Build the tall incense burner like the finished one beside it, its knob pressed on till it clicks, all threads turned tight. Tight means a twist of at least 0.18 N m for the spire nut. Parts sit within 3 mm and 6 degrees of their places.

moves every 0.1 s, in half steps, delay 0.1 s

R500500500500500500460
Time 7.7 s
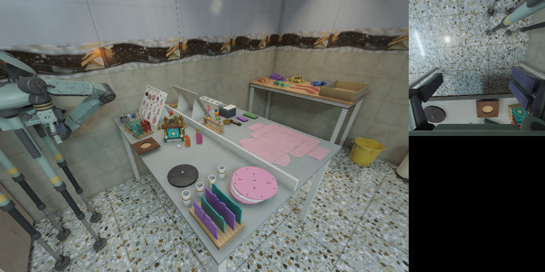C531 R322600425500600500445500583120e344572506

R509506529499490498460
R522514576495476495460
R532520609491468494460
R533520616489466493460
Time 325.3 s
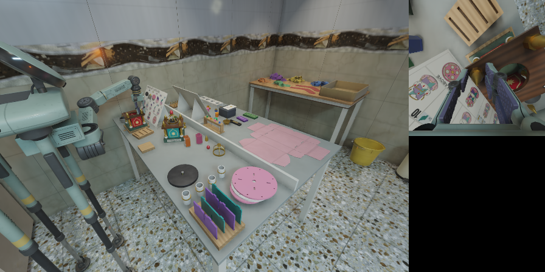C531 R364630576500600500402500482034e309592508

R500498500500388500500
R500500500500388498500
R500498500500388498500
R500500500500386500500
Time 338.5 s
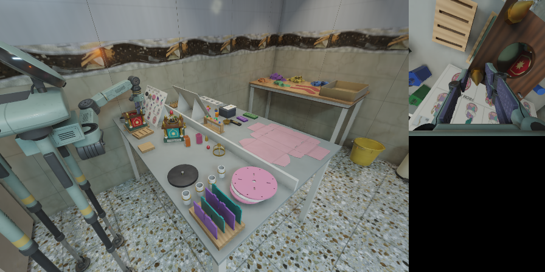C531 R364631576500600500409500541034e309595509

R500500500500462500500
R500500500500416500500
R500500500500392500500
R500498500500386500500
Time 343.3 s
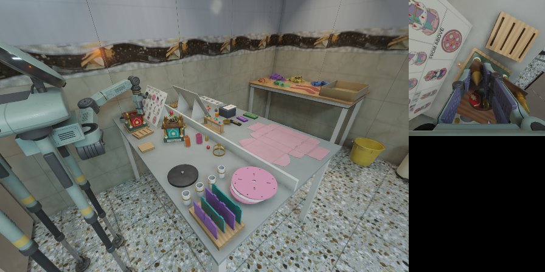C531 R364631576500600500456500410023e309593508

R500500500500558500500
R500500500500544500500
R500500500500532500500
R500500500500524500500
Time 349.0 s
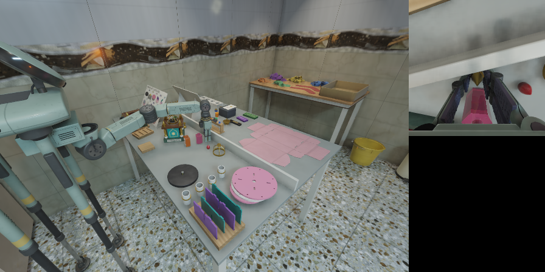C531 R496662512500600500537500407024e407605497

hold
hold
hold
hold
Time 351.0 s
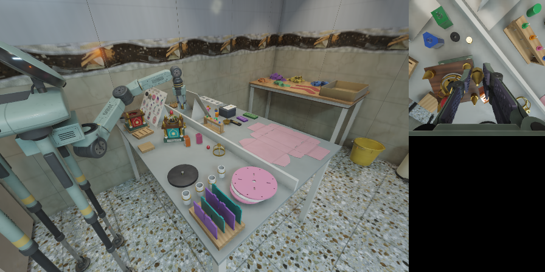C531 R452611547507599509600494496023e368576507

R383500522492436498500
R385502514492438498500e402502504
R383504514494438499500e402512504
R383506516494438500500e406508495
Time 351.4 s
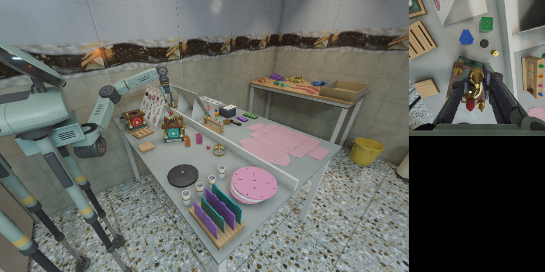C531 R427610552506600508590491543023e346576510

R381506515492436500500
R381506513492436500500e413510484
R383504514494438500500e419520486
R381506515494436500500e424522483
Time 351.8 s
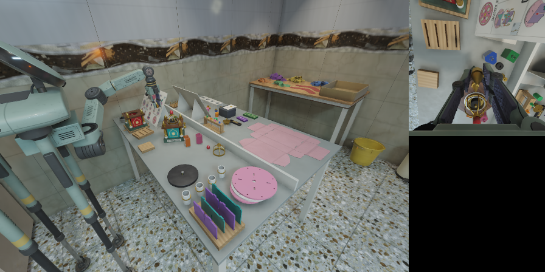C531 R401611556504600505560493580023e325578508

R383506516494438500500e429522480
R381506515494436500500e432518477
R385504516496438501500e439508472
R386504517495440503500
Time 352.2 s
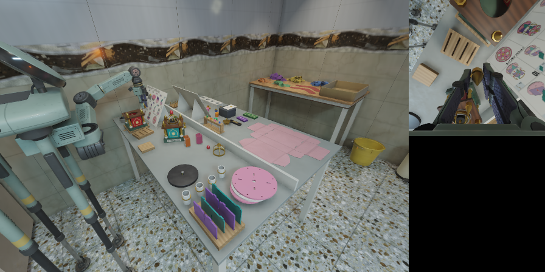C531 R375612559503600503516497599023e309582503

R387504515495440503500
R396504513497444503500e457506473
R421502509499458504500e469510482
R449502506500472502500
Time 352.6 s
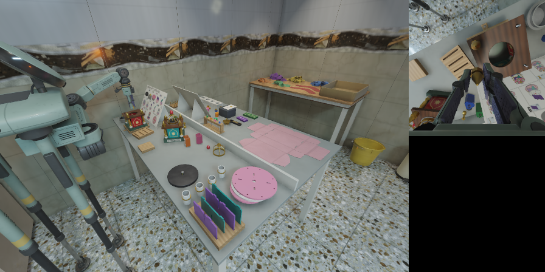C531 R351613563500600500472500596023e298583497

R476502504500486502500
hold
hold
hold
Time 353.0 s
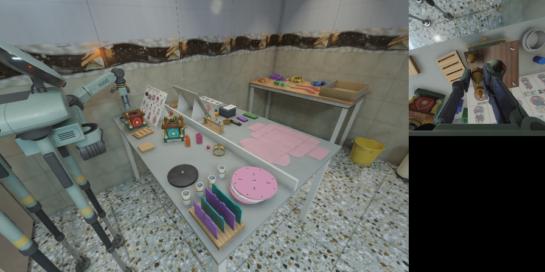C531 R344614564499600500459500591023e295584495

hold
Re498518508
Re500534516
Re500538516
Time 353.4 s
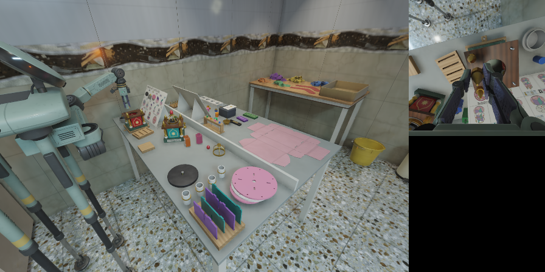C531 R344613564499600500460500592023e295585496

hold
hold
R500498500
hold
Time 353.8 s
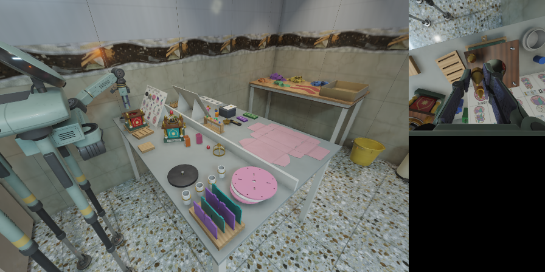C531 R344614564499600500460500592023e295590498

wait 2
B503503500
B510511500
B518520500
B525528499
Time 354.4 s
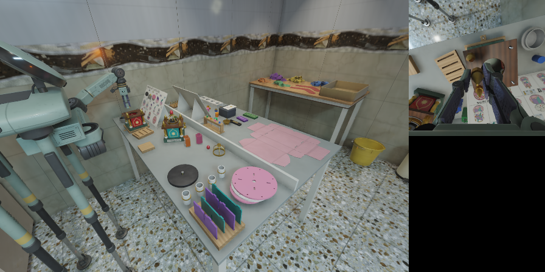C531 R345613566499600500460499592023e295590501

B530533499
B531535499
B530534500
B525529500
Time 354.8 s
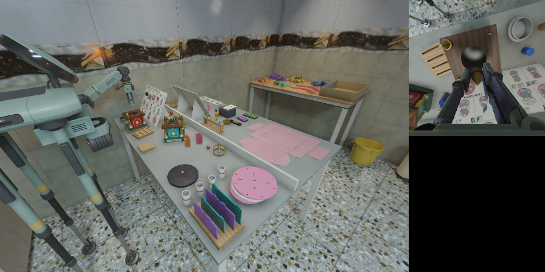C531 R347613584499600500460500592023e297590519

B520522500
B511512499
hold
hold
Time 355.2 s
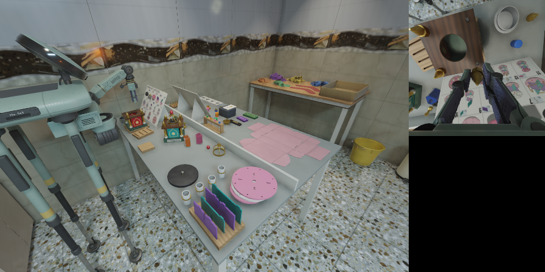C531 R348614598499600499460500592023e299590532

hold
hold
hold
hold
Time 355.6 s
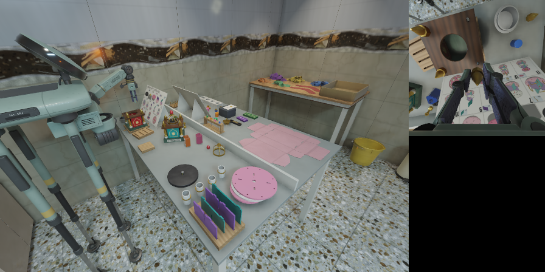C531 R348614597499600500460500592023e298590532

R500516500e494494492
R500534502e489490487
R498540501e489490487
R498538501e489490487
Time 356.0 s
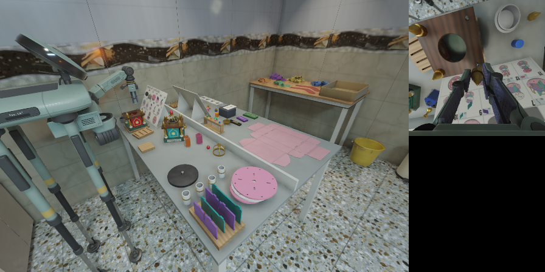C531 R348617597499600500460500592023e297589530

R500538502e490500491
R500536502
R498532501
R500522502
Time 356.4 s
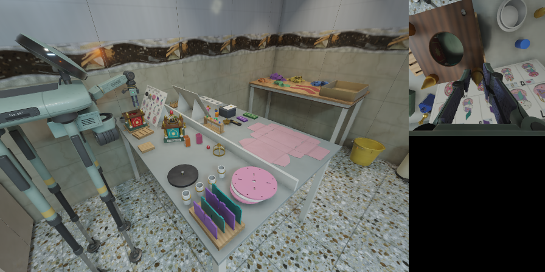C531 R348626598499600500460500592023e295589529

R500514500
R500510500500508500500
R500504500500546500500
R500500500500588500500
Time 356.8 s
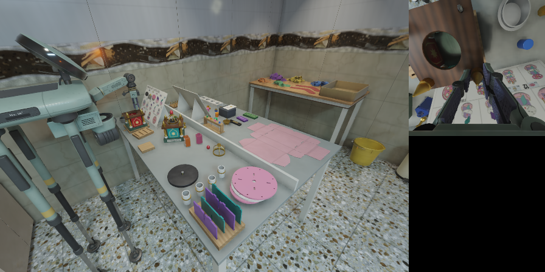C531 R347629598499600500462500593023e294591529

R500500500500610500500e500494498
R500500500500614500500
R500500500500612500500
R500500500500612500500e498502500
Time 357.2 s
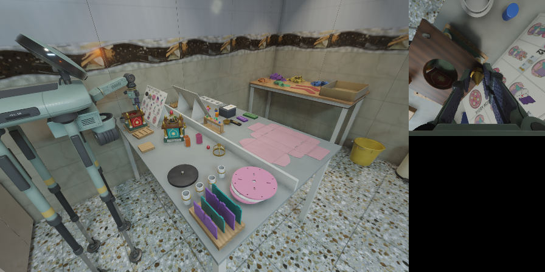C531 R347630598499600500535500594023e294591529

R500500500500612500500e499492496
R500500500500614500500
R500500500500616500500
R500500500500614500500e497496495
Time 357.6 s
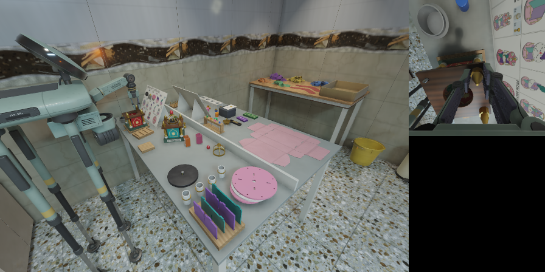C531 R347630598500600501593500536023e294592529

R500500500500614500500
R500500500500614500500
R500500500500616500500e499498498
R500500500500612500500e501488496
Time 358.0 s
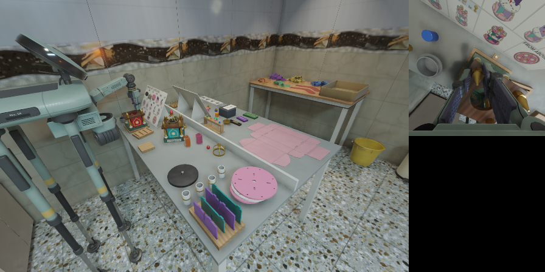C531 R347630598500600501589500454023e294593529

R500500500500612500500
R500500500500614500500e500500500
R500502500500614500500e500494498
R500502500502614500500
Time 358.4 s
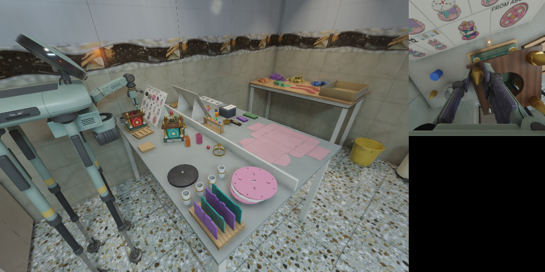C531 R348630598501600500524500403023e294592529

R500502500500616500500
R500502500500612500500e502494499
R500502498500614500500
R500502498500614500500
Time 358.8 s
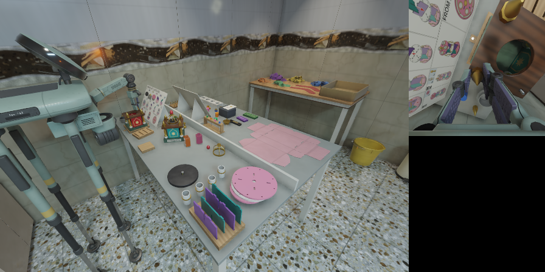C531 R348630598501600500443500418023e294592529

R500502498500616500500e500492498
R500502500500612500500
R498502500500614500500
R498502500500606500500
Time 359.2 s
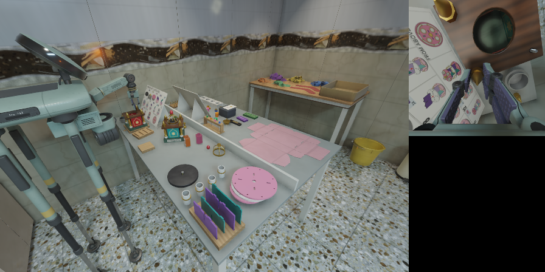C531 R348630598500600499401500488023e294592529

R500502500500566500500
R500502500500524500500
hold
hold
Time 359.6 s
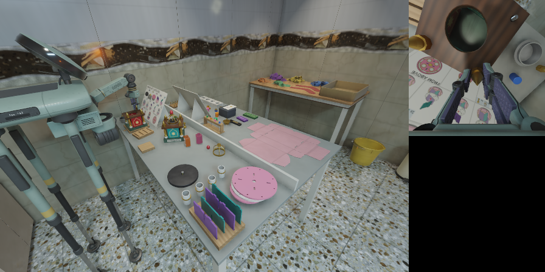C531 R348630598500600499407500538023e294594530

R500502500500500500510
hold
hold
hold
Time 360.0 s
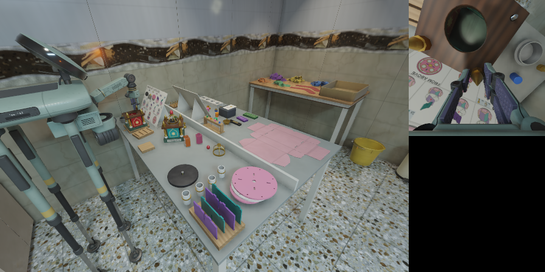C531 R348630598500600499408500538031e294595530

R500498500500492500500
R500500500500452500500
R500500500502410500500e499478489
R498500500502390500500
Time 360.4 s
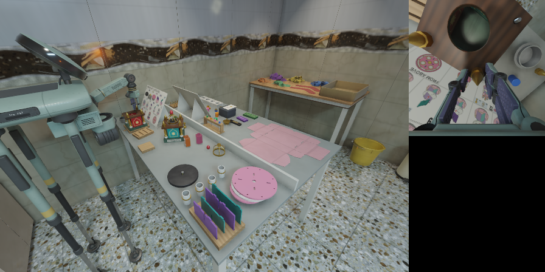C531 R348630598500600499403500524033e294594530

R500498500500386500500
R500498500500386500500
R500500500500388500500
R500500500502386500500
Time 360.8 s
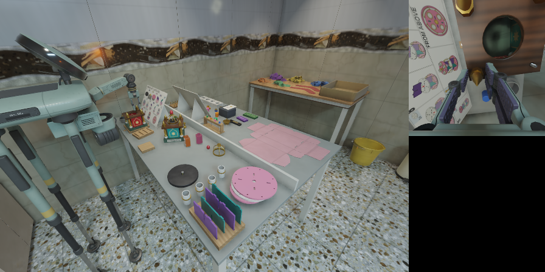C531 R348630598500600499412500453033e294589528

R500500500500384500500
R500500500500384500500e500496498
R500500500500386500500
R500500500500388500500e500498500
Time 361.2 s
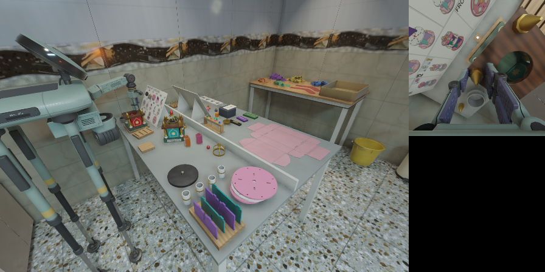C531 R348630598500600500488500401033e295585526

R498498500500386500500e498504501
R500500500500384500500
R500502500500386500500e498504500
R500500500500386500500
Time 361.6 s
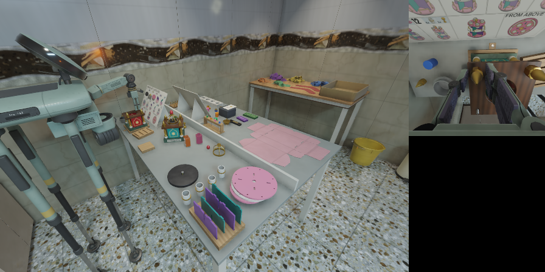C531 R348630598500600500566500425033e295585526

R500500500500384500500e502498500
R500498500500384500500e500506502
R500500500500386500500
R500502500500386500500e500504502
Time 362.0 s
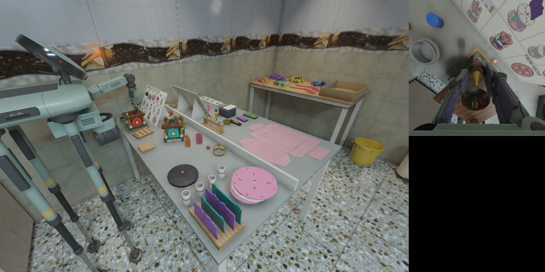C531 R348630598500600500600500501033e295585526

R500500500500386500500e499506504
R500500500500386500500
R500500500500386500500e500502502
R500500500500388500500
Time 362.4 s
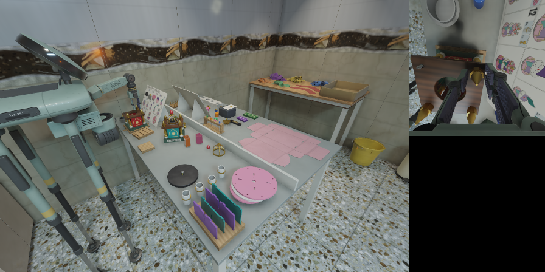C531 R348630598500600500565500576033e295585526

R500500500500392500480
R500500500500434500500
R500500500500476500500
hold
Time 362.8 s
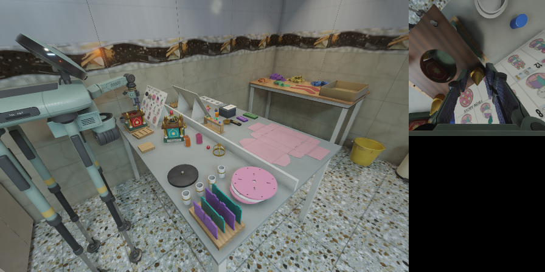C531 R348630598500600500500500600033e295583526

hold
hold
hold
hold
